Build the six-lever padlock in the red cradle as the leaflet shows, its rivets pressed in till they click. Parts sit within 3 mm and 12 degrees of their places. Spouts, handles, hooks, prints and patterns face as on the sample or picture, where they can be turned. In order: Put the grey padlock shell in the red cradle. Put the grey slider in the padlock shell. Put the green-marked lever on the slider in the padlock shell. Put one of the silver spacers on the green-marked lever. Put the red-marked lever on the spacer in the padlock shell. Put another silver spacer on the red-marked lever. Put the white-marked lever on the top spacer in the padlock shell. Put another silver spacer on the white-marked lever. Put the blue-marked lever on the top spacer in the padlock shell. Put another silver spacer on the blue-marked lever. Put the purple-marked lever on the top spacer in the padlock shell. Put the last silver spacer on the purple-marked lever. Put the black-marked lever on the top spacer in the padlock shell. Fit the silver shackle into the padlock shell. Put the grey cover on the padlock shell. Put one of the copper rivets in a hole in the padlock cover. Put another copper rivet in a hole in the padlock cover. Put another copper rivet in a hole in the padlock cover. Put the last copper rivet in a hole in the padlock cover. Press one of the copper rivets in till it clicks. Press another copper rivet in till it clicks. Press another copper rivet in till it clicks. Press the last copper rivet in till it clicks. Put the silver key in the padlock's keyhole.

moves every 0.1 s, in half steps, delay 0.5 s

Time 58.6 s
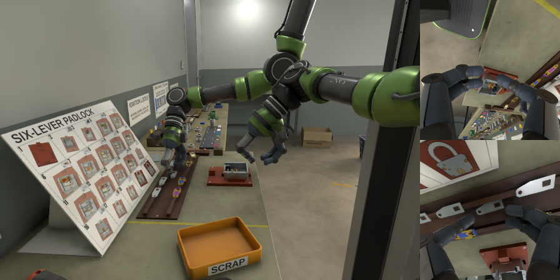C518 R469588443500600498528502596048t500467630i512532631m488532631e556507452 L532566406489598518403493478020t500519629i512482631m488482631e577507317

Ri500501501
Rm500501501
hold
Rt500504500i500496500m500496500
Rt500505500i500495500m500495500
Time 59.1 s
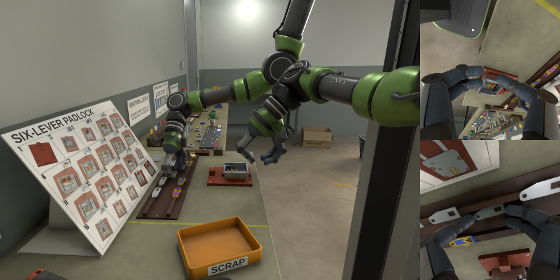C518 R469591443499600498528502596048t500467630i512532630m488532630e555507452 L532566406489598518403493478020t500519629i512482631m488482631e577507317

Rt500505500
Rt500501500i500499500m500499500
Rt500503499i500498500m500498500
Rt500505498i500497499m500497499
hold
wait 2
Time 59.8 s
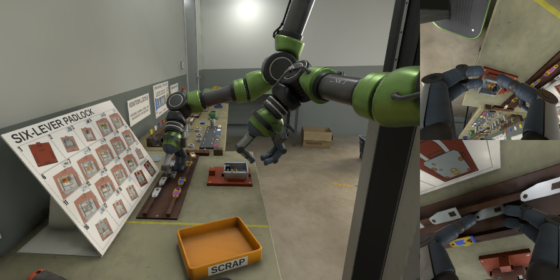C518 R469591442499600498528502596041t500470630i512528630m488528630e555507452 L532566406489598518403493478020t500519629i512482631m488482631e577507317

R504494499
R506484501
R503476501
R503470501t500502500
R502476499t500501500m500501501
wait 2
Ri500497499
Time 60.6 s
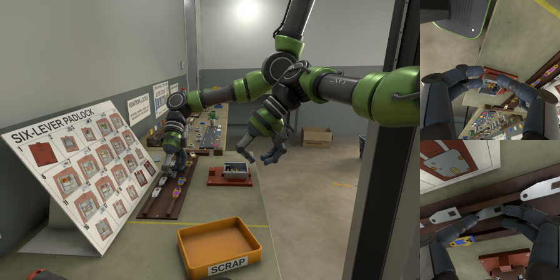C518 R469590442499600498528502596038t500472629i512529631m488525630e556507452 L532566406489598518403493478020t500519629i512482631m488482631e577507317

hold
hold
R503476501
R513458498
R550450495500502500500
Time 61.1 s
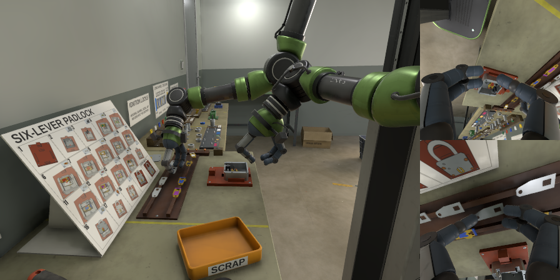C518 R469587442499600498528502596039t500472629i512529631m488526630e557507452 L532566406489598518403493478020t500519629i512482631m488482631e577507317

R590458489
R624474485500504500500
R640484481
R647494481500504500500t500503499i500496499m500499499
R647498481t500504499
R646500482500504500500i500495499
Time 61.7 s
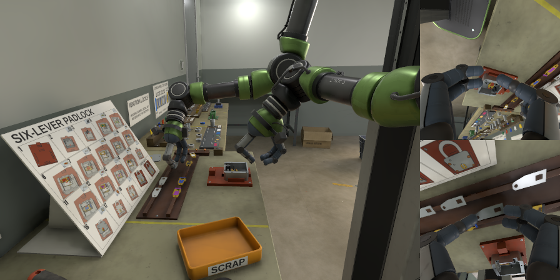C518 R472582442499600498528502596039t500472629i512529631m488526630e560508452 L532566406489598518403493478020t500519629i512482631m488482631e577507317

R641500483t500503499i500496499
R622502484t500502500m500501501
R596506488499502498500
R560506492
Rt500502499
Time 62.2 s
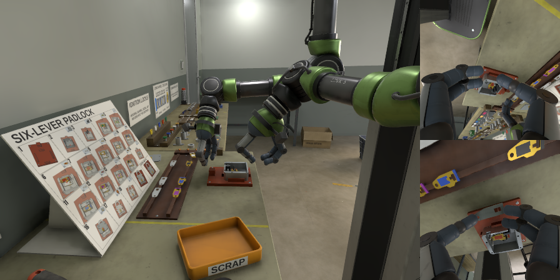C518 R499579439499600498530502595038t500472629i512529631m488525630e587509449 L532566406489598518403493478020t500519629i512482631m488482631e577507317

hold
hold
hold
hold
R502504499
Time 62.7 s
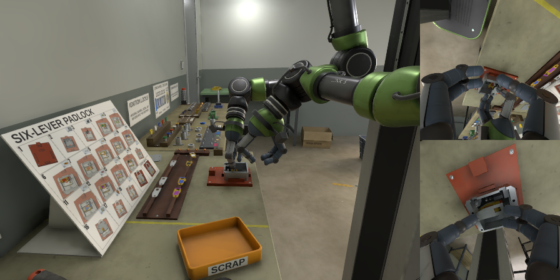C518 R519580436499600498532503595038t500472630i512529631m488526631e608505447 L532566406489598518403493478020t500519629i512482631m488482631e577507317

R502508499500498500500
R500512500
R500512500
R500510500
R500508500
hold
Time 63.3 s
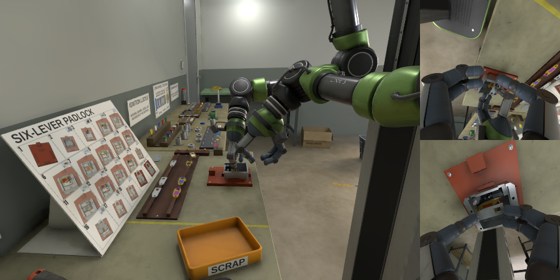C518 R520580436499600497532503595039t500472630i512529631m488526631e609505447 L532566406489598518403493478020t500519629i512482631m488482631e577507317

hold
hold
hold
Ri500498500
Rt500499500i500501500m500502500
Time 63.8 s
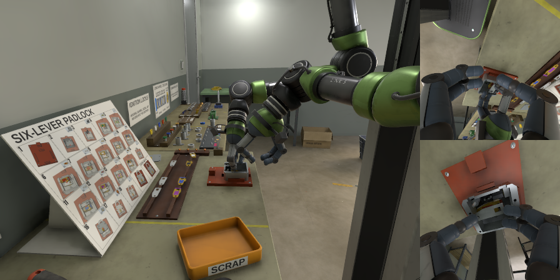C518 R520583436499600497531503595038t500472630i512529631m488526631e609505447 L532566406489598518403493478020t500519629i512482631m488482631e577507317

Rt500496500i500504500m500505500
Rt500494500i500505500m500506500
hold
hold
hold
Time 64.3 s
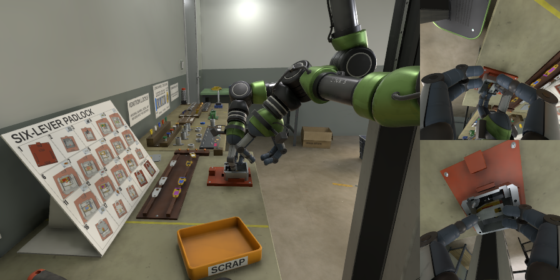C518 R520583436499600497531503595038t500472629i512528631m488526631e608505447 L532566406489598518403493478020t500519629i512482631m488482631e577507317

hold
hold
hold
hold
hold
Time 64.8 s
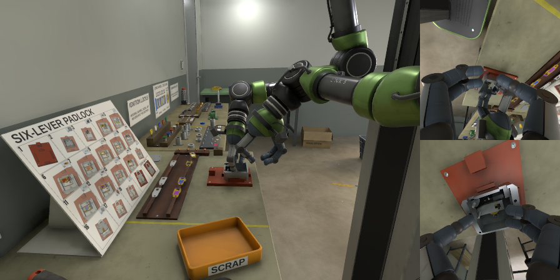C518 R520583436499600497531503595049t500466629i512532631m488532631e608505447 L532566406489598518403493478020t500519629i512482631m488482631e577507317

R503486501 Lt500501501m500499500
R500472500499498503500
R497444499501496504500 Lt500501500
R487422499500488510500 L500496500
R463406506499468523500 L496482508499500498500
R438402516500446539500 L485466517
R419410541508430550500 L466446543496500498500
R412422566517424554500 L447434563493500497500
R414438591528424551500 L433424582492500496500
R419448609539428546500 L426422590491500494500
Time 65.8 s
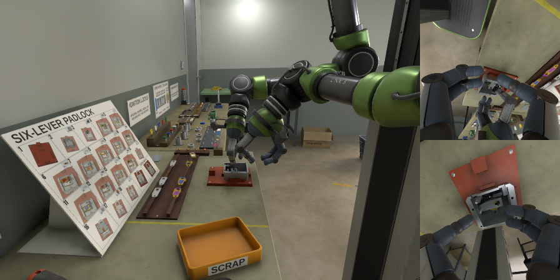C518 R519576436497600497529503596049t500466629i512532631m488532631e610504447 L532566406489598518403493478022t500520629i512482631m488481631e577507317

R429456619547434540500 L425422593491500494500
R440458624555438535500 L424422591492500496500
R449460627560442527500 L424422591492500496500
R459460630564446519500 L424422591492500496500
R468460634568448511500 L424420591492500496500
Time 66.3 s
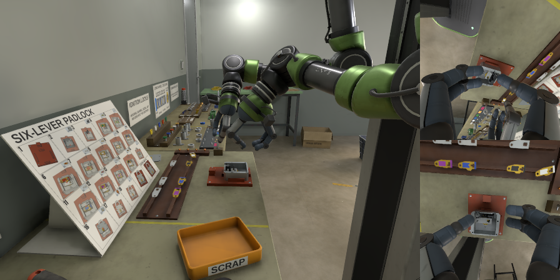C518 R504559445469595497486499599049t500466629i512532631m488532631e603506444 L526557414491598515403494478022t500520629i512482631m488481631e575509328

R478458637573450503500 L424420591492500496500
R487458640574450495500 L426420590492500496500
R497456640573452486500 L426422590492500496500
R507454638572450477500 L426422590492500496500
R518452636571450468500 L428424586492500496500
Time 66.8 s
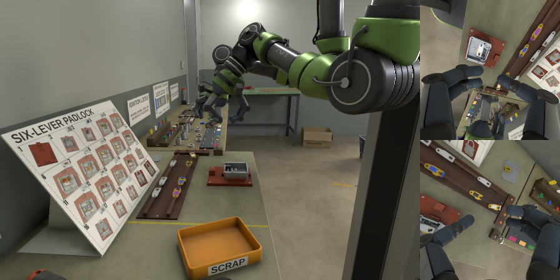C518 R491551469447584510452460578049t500466629i512532631m488532631e592509445 L511542432495599509402497479022t500520629i512482631m488481631e565508354

R530450632568446458500 L439432574493500497500
R541448630564442449500 L452446557494500499500
R553444626557434439500 L471464535
R564442618549428430500 L485480517
R574438607537422423500
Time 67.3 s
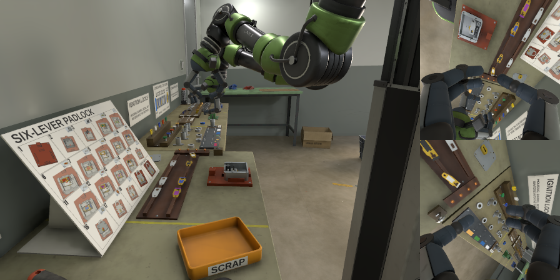C518 R488543497442576529431435532049t500466629i512532631m488532631e583510448 L496527450498600504402499479022t500520629i512482631m488481631e551499379

R581436593525416420500
R585436578511410420500
R585436563497406422500
R583438550482402428500
R579440538473404436500
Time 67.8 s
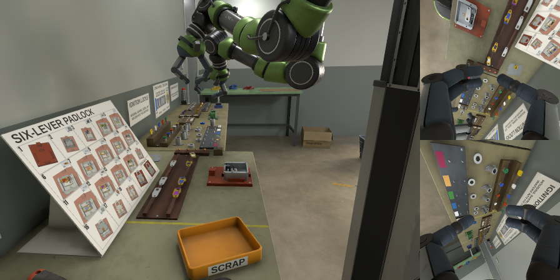C518 R496534523453580538412460475049t500466629i512532631m488532631e575510452 L486517461500600500402500479022t500520629i512482631m488481631e543488393

R568448528468414449500
R554458519471430464500
R536472509480454478500
hold
hold
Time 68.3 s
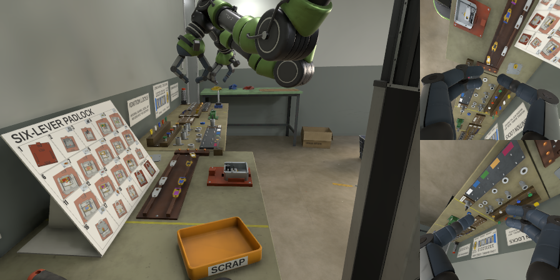C518 R512522538480595523435504424049t500466629i512532631m488532631e568509460 L486517462500600500402500479022t500520629i512482631m488481631e543488393

hold
hold
R503498498500500500500
hold
hold
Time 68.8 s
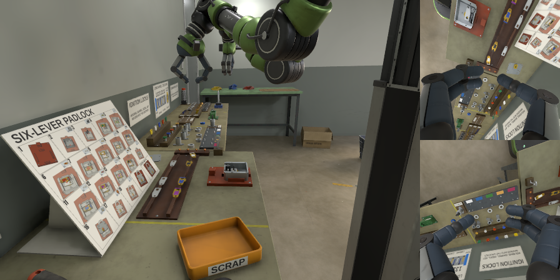C518 R522515542499600501475500403049t500466629i512532631m488532631e564507468 L486517462500600500402500479022t500520629i512482631m488481631e543488393

hold
R502498496 L502498496
R503498493 L504498495
hold
hold
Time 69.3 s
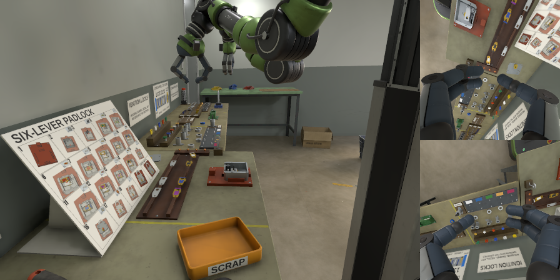C518 R522515542500600500476500403049t500466629i512532631m488532631e564507469 L486517462500600500402500479022t500520629i512482631m488481631e543488393

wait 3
R503504498 L501504497
R503512498e498514504 L501514497e497512502
R503526498e498530504 L502528496e497528502
R502540496e496546505 L503542498e498544504
R501554497e498554501 L503554498e498552501
R501566497e503558498 L502564499e500556500
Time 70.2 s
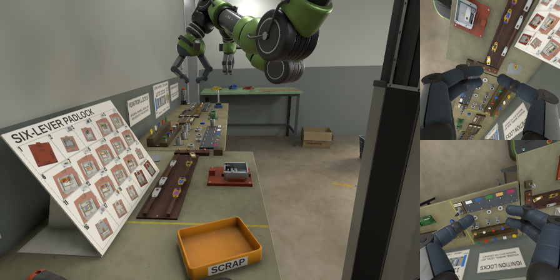C518 R522515542500600500476500403049t500466629i512532631m488532631e564507468 L486517461500600500402500479022t500520629i512482631m488481631e543488393

R502568499e502558496 L501568497e500558500
R503564498e502558499 L502564496e500558500
R503558498e500558500 L502558496e498556501
R503554498e498556504 L503554498e497556502
R501554497e498558504 L503554498e498556504
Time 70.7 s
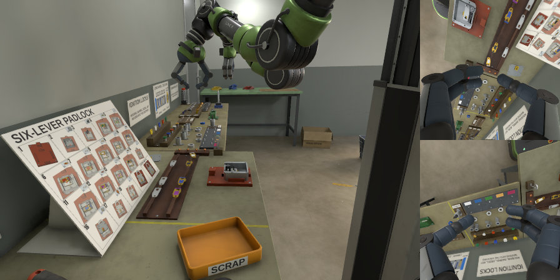C518 R522521541500600500476500403049t500466629i512532631m488532631e564512468 L486523461500600500402500479022t500520629i512482631m488481631e543494393

R501556497e498558504 L502556499e498556504
R501558497e498558501 L502558499e498556501
R503554498e499556503 L501556497e498556501
R503554498e499556503 L502554496e498556501
R503554498e499556503 L502554496e498556501
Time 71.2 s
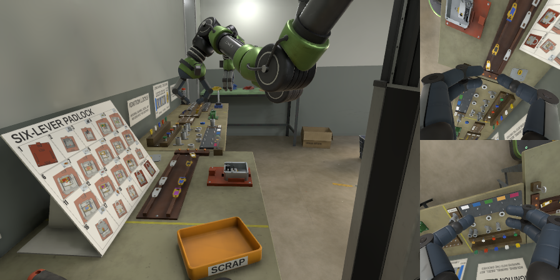C518 R522533542500600500476500403049t500466629i512532631m488532631e565524468 L486536461500600500402500479022t500520629i512482631m488481631e543505392

R503554498e499556503 L503554498e498556501
R502554499e498556504 L502554499e498554504
R501554497e498556504 L502554499e497554502
R501556497e498556501 L502556499e498556501
R501554497e498556501 L502556496e498556501
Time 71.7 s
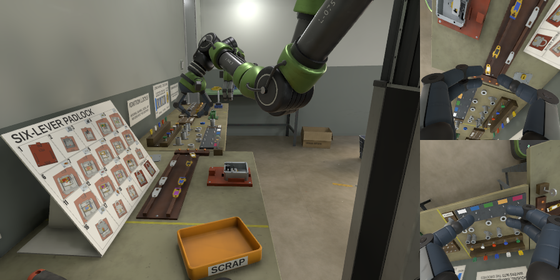C518 R522545542500600500476500403049t500466629i512532631m488532631e565535468 L486547461500600500402500479022t500520629i512482631m488481631e543516392

R503554498e498556501 L502556496e498556501
R503548498e496556505 L502548496e497554502
R503540498e494552509 L502540499e496550505
R502526499e493538507 L502526499e496536505
hold
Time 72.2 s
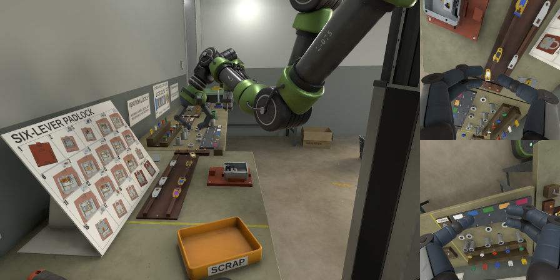C518 R522556542500600500476500403049t500466629i512532631m488532631e564546468 L486558461500600500402500479022t500520629i512482631m488481631e543528392

hold
R502500496
hold
hold
hold
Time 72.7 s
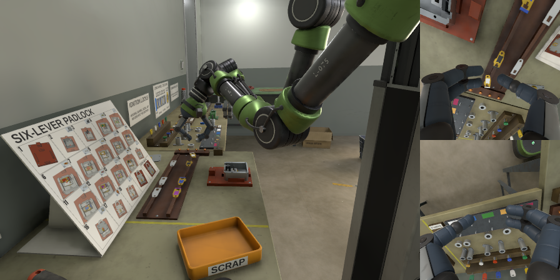C518 R522565541500600500476500403049t500466629i512532631m488532631e564557468 L486567461500600500402500479022t500520629i512482631m488481631e543538393

Rt500504500i500496500m500496500 L496498519
Rt500506500i500495500m500495500 L492498544
Rt500505500m500495500 L485500581
Rt500505500i500495500m500495500 L479510604
Rt500502499i500498499m500498499 L479536604502502499500
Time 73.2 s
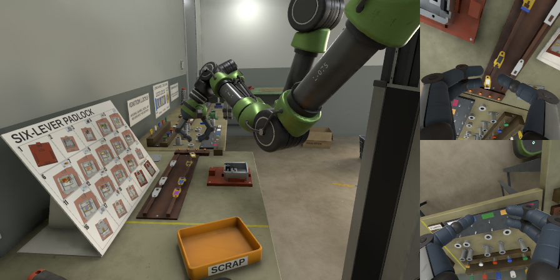C518 R522566541500600500476500403049t500466629i512532631m488532631e564558468 L486568461500600500402500479022t500520629i512482631m488481631e543539393

Rt500502500i500497500m500498500 L482566587
Rt500502500 L490580553
Rt500500501i500500501m500500501 L497578524
Rt500502500i500499500m500498500 L502554506
Rt500500501m500499500 L502530499
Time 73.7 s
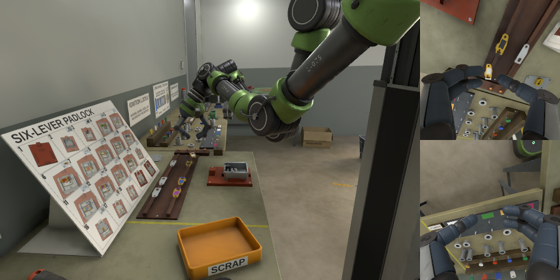C518 R522566541500600500476500403037t500472629i512527631m488527631e564558468 L483569474500600499402500479022t500520629i512482631m488481631e540532400

Rt500501500
Rt500499500
hold
hold
L503512493
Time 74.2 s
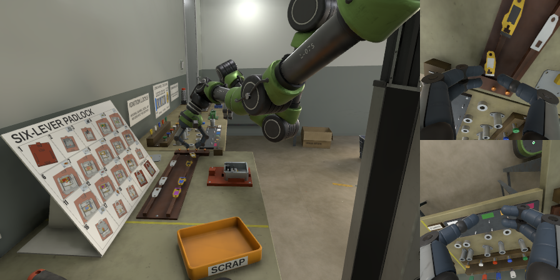C518 R522566541500600500476500403034t500474629i512525631m488525631e564558468 L481582483501600500402501479022t500520629i512482631m488481631e537521409

L502524492
L502532492
L503530493
L502522496
L502514496
hold
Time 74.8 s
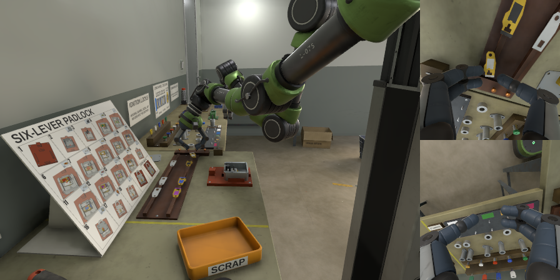C518 R522566541500600500476500403034t500474630i512525631m488525631e564558468 L481583483500600500402500479022t500520629i512482631m488481631e537521409

hold
hold
hold
Lt500495500i500505500m500505500
hold
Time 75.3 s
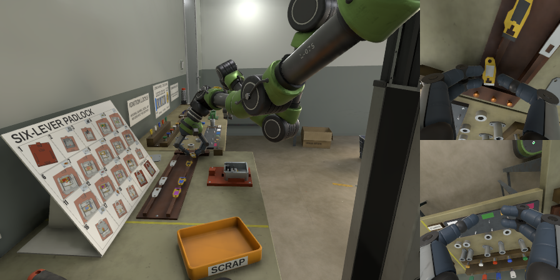C518 R522566541500600500476500403034t500474630i512525631m488525631e564558468 L481589482500600500402501479022t500520629i512482631m488481631e537521409

Li500505500m500505500
Lt500495500i500505500m500506500
Lt500499499i500501499m500501499
L503500498t500498498i500502498m500502498
L503498498t500498498i500502498
L503492498t500497499i500503499m500502499
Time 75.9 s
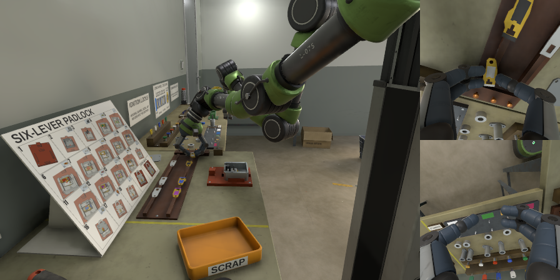C518 R522566541500600500476500403034t500474630i512525631m488525631e564558468 L481589482500600500402500479014t500516629i512485631m488484631e537521409

L503482498
L502474496
L501474497t500496498m500502499
hold
L501490497
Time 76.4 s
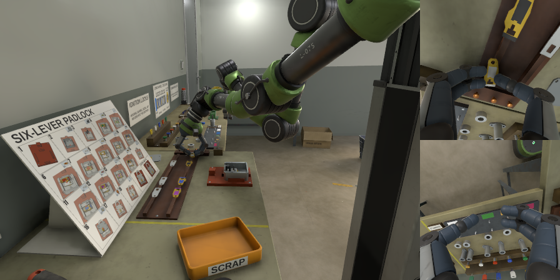C518 R522566541500600500476500403034t500474630i512525631m488525631e564558468 L481589482500600500402500479011t500515628i512487630m488487630e537521409

hold
hold
hold
L505480494
L513464487498502501500
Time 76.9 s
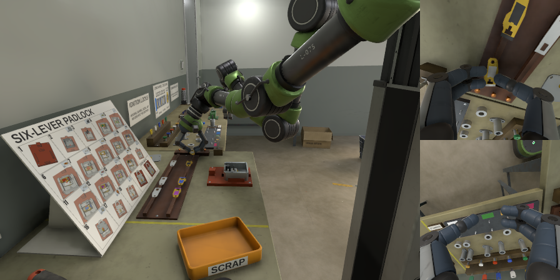C518 R522566541500600500476500403034t500474630i512525631m488525631e564558468 L481586482500600500402500479011t500515629i512487630m488487630e537521408

L534460462498506501500
L558466433500512500500
L577480408500514500500
L588488396500516500500
L592494393500516500500
L593498392500516500500
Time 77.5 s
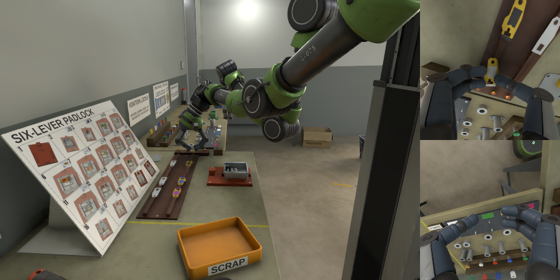C518 R522566541500600500476500403034t500474630i512525631m488525631e564558468 L482582481500600500402500480011t500515629i512487630m488487630e538523408

L593500392499516498500
L592500391497516499500
L592500393497516499500
L588502396498514501500
L575504412500512500500
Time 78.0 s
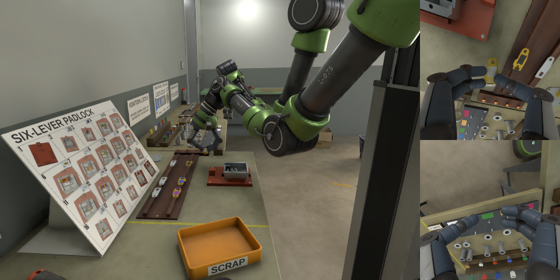C518 R522566541500600500476500403034t500474630i512525631m488525631e564558468 L497579464500600500401500489011t500515629i512487630m488487630e548542391

L558508433499510498500
L535506459
hold
hold
hold
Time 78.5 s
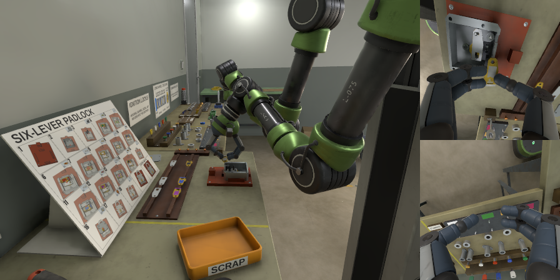C518 R522566541500600500476500403034t500474630i512525631m488525631e564558468 L514579444499600500400499500011t500515629i512487630m488487630e559555371

hold
hold
L502504496
L502510496
L503514498
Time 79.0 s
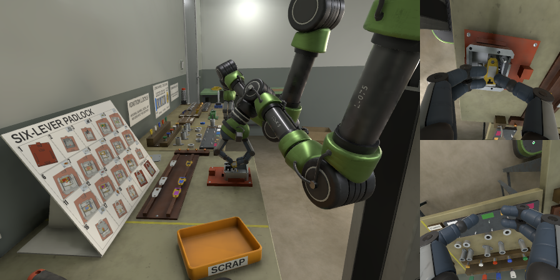C518 R522566541500600500476500403034t500474630i512525631m488525631e564558468 L519580438500600500400500503011t500515629i512487630m488487630e564558362

L502512499
L502514499
L502516499501500502500t500495497m500501500
hold
L503508498
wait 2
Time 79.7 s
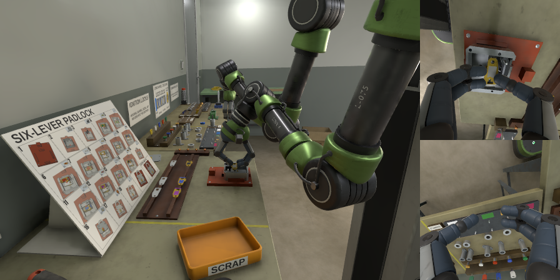C518 R522566541500600500476500403034t500474630i512525631m488525631e564558468 L520582437500600499400500503011t500515629i512487630m488487630e564558361

hold
Lt500497498
Lt500499500i500501500m500501500
Lt500501500i500499500m500499500
Lt500502500i500497500m500497500
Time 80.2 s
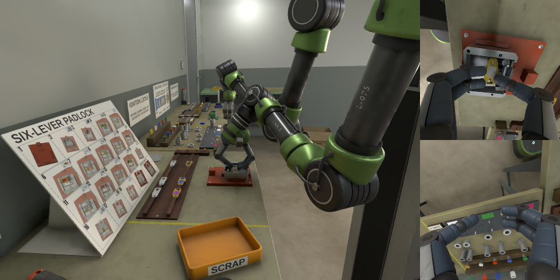C518 R522566541500600500476500403034t500474630i512525631m488525631e564558468 L520584437500600500400500503011t500514629i512487631m488486631e564558360

Lt500504500i500496500m500496500
Lt500504500i500495500m500495500
hold
Lt500502500
hold
hold
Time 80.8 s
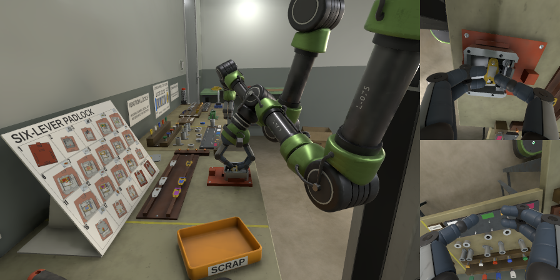C518 R522566541500600500476500403034t500474630i512525631m488525631e564558468 L520584437500600500400500503012t500515629i512486631m488486631e564558360

L501498497
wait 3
L502488499i500501500m500501500
L498476497
L478468489
L451470475
L421478460499502503500
